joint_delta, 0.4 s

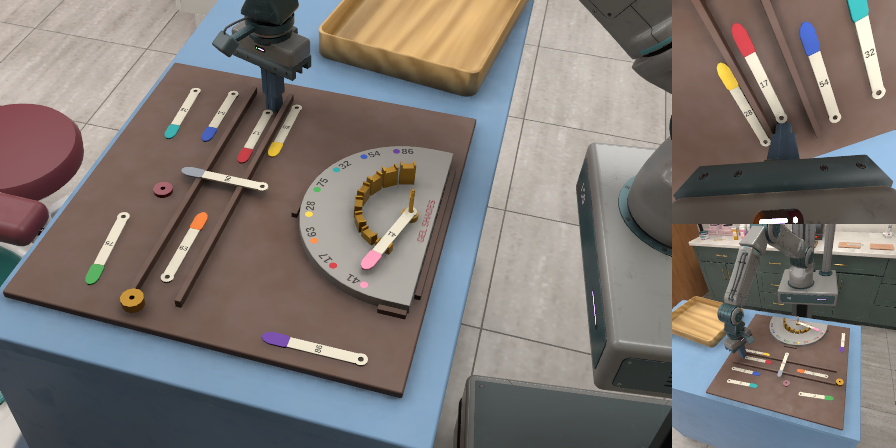R joints 22 50 3 81 -3 49 -81, 625 -205 905, -1 0 -100, 89 -45 -1, 0. Torso joints 564. Camera 401 770 1657, 9 -69 -71, -99 -14 2

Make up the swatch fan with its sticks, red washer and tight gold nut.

R464497469506532495629500
